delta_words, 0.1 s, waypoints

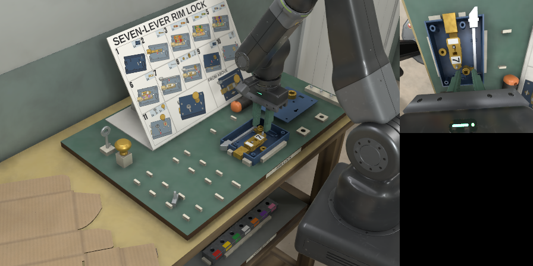R 180 818 1111, 0 100 0, -72 1 69, 26. Base. Camera 1694, 1 61 79, 100 -2 0

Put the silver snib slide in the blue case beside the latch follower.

R left 24 up 26 near 29 cw 6 close 10 B500500500
